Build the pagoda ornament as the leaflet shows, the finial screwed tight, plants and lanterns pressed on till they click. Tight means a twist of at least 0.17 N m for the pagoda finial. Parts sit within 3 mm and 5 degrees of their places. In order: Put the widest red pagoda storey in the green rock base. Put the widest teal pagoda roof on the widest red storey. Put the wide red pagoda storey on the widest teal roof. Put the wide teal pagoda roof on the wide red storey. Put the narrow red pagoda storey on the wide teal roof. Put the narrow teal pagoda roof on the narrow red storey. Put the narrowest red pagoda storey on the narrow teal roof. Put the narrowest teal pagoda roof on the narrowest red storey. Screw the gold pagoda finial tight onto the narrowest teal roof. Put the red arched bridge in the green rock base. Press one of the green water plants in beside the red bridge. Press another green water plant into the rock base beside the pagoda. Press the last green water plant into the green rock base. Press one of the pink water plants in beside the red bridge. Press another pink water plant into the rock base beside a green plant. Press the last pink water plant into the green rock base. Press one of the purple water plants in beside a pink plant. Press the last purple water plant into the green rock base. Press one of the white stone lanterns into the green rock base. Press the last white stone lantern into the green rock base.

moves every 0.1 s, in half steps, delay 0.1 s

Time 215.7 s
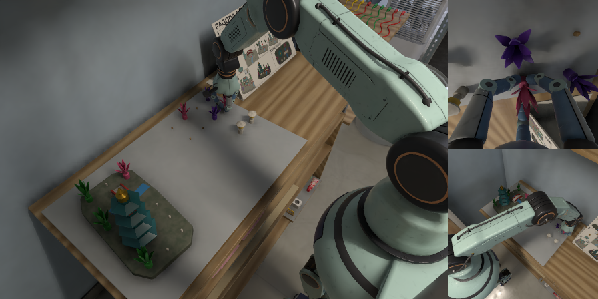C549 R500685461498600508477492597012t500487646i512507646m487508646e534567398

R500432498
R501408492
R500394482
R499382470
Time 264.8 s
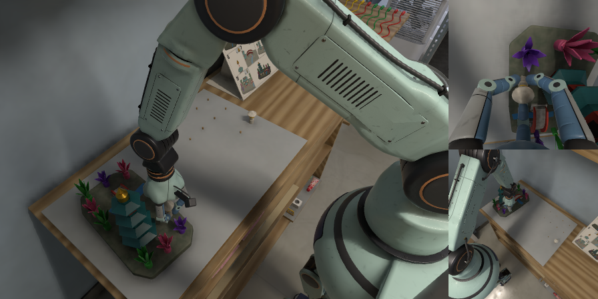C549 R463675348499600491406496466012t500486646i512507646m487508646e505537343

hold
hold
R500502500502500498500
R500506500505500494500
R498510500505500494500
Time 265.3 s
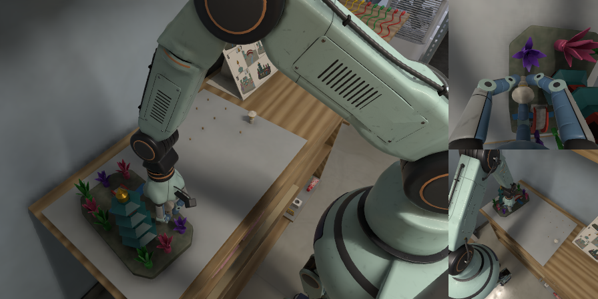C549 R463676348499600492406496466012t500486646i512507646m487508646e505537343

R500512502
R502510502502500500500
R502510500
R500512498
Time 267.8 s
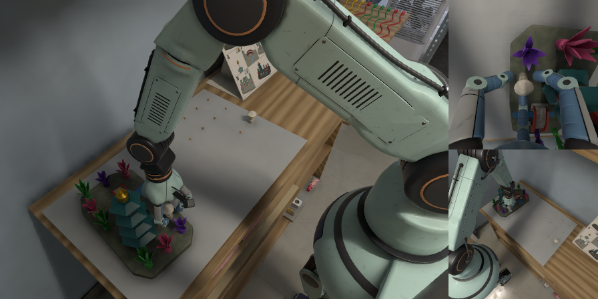C549 R463671348501600494406499466040t500473646i524513646m474515647e506534341

R507454511
R517472528t500498500i501501500m499500500
R531484552m499500500
R544488575500502502500
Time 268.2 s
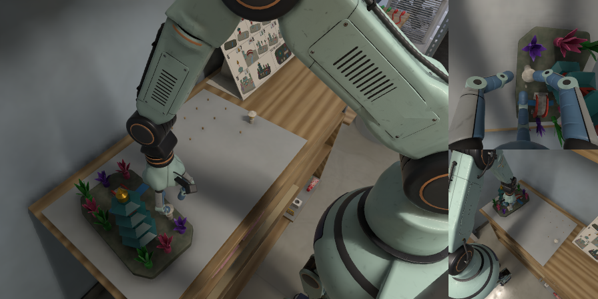C549 R467664354501600494406499466041t500472646i524514646m475514646e512529344

R554490590500504502500
R563494601502504502500
R567496606502504502500
R565498604502506502500
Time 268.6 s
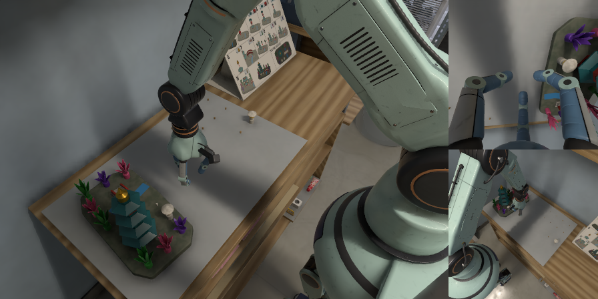C549 R478663372499600494405497468042t500471646i525514646m475514646e518526353

R567500606502506502500
R567502606504506502500
R565502604
R565504604502506502500
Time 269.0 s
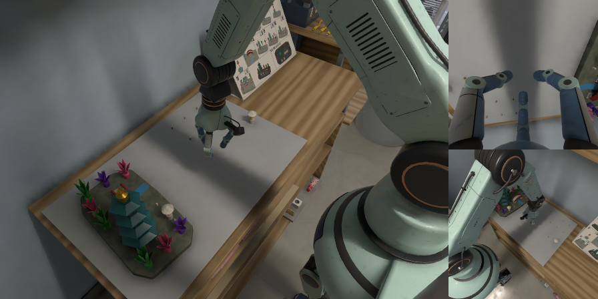C549 R493663395496600495404495472042t500471646i525514646m475514646e527526365

R565504604502506502500
R567506606504506502500
R565508604
R565510604502504502500
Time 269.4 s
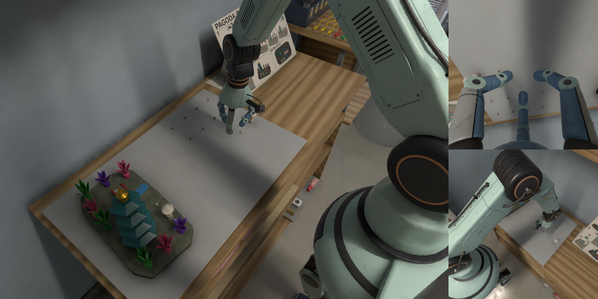C549 R507664418493600496403493476042t500471646i525514646m475514646e537529378

R560512597502504502500
R555514588502504500500
R543514569502502500500
R529518547502502500500
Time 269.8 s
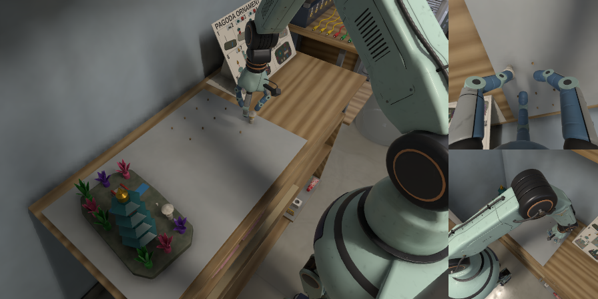C549 R520667439492600496403491479042t500471646i525514646m475514646e545536389

R515518526
R505514511
R502510502
R500506500
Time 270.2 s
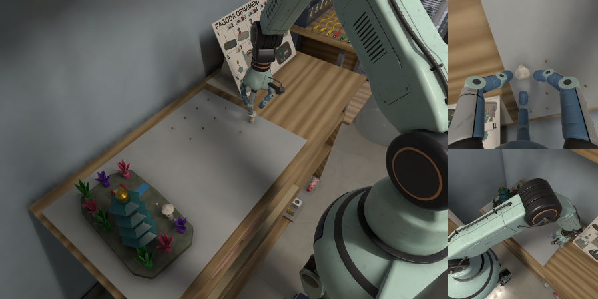C549 R523670444492600497403491479042t500471646i525514646m475514646e548541393

R500504498
hold
hold
R500502500
R498512498
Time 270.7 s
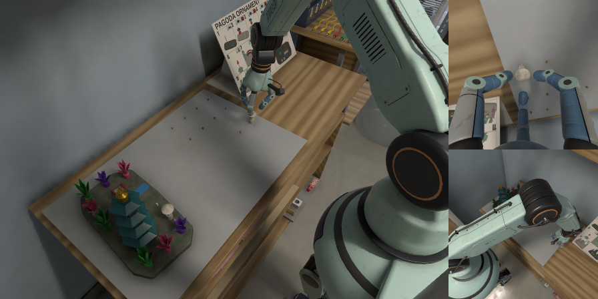C549 R523671444492600497403492479042t500471646i525514646m475514646e547541393

R498524498
R500540500502500500500
R500550500t500504500i496498500m504498500
R500548500
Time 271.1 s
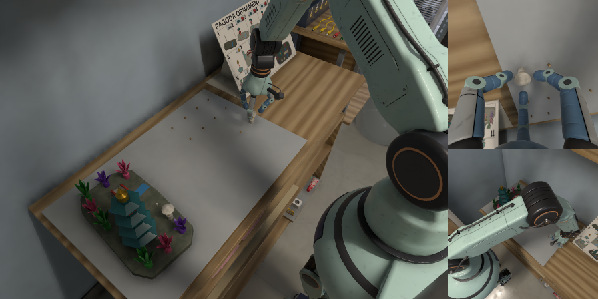C549 R523677443492600498403492479041t500471646i525514646m475514646e546547396

R500536500t500504500m504498500
R500522498t500504500i497498500m504498500
R500512500i496498499m504498499
Ri498499500m502499500
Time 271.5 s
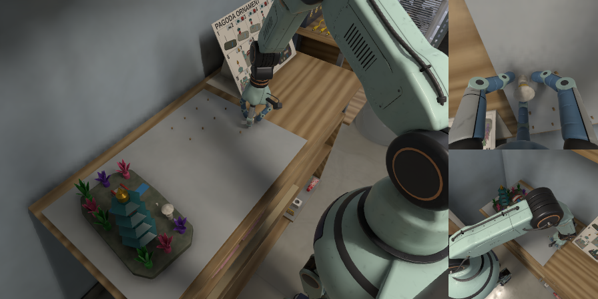C549 R523684443492600498403492479032t500476646i521512646m479512646e546551398

Rt500504499i495497498m506497498
R500500500t500504501i497498501m503498501
Rm503498501
Rt500503501i498499501m502498501
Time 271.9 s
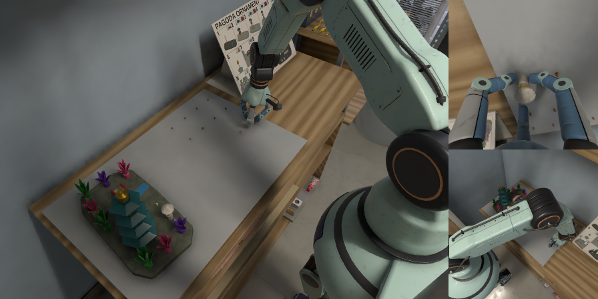C549 R523685444492600498403492479022t500481646i516509646m484509646e545551398

Rt500505500i496498500m504497500
Rt500506500i495497500m505497500
Rt500506500m505498500
Rt500503498i497498498m504498498
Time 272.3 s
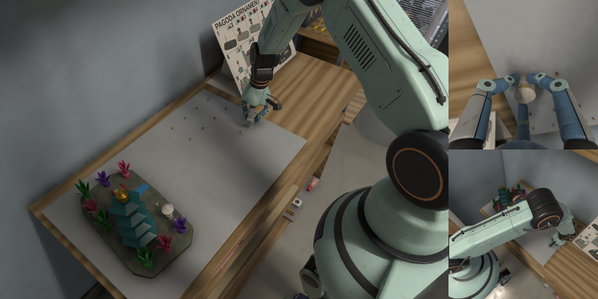C549 R523685444492600498403492479015t500484647i514508647m487507647e545551398

Rt500508495i491495494m510494494
Rt500512493i485491491m516491490
Rt500514493i484491490m517490489
hold
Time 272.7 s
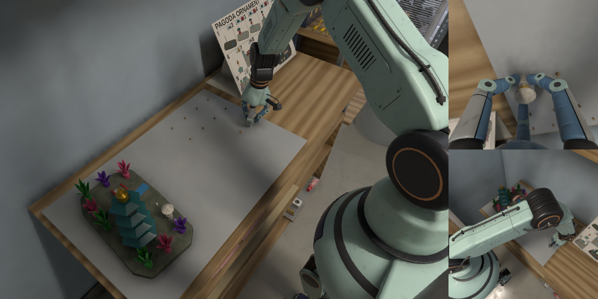C549 R523685444492600498403492479013t500486646i513507646m488507647e545551398

R500496500
R500478500
R498460496
R488460483500494500500
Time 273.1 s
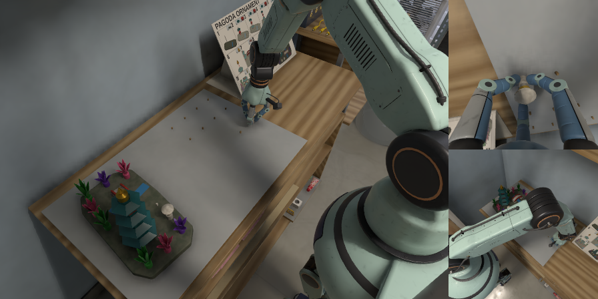C549 R523681444492600498403492479012t500486646i512508646m488507646e546548396

R473466469500486500500
R456472447500476498500
R440476427500468498500
R427480414500458498500
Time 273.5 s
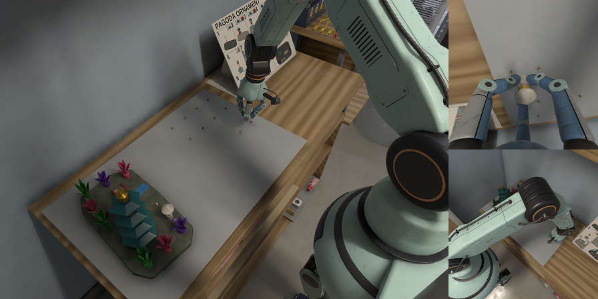C549 R515674435493600498406492466012t500486646i512508646m488507646e540540389

R424482407500450498500
R426486407500444498500
R422490403500440498500
R422492407498438500500
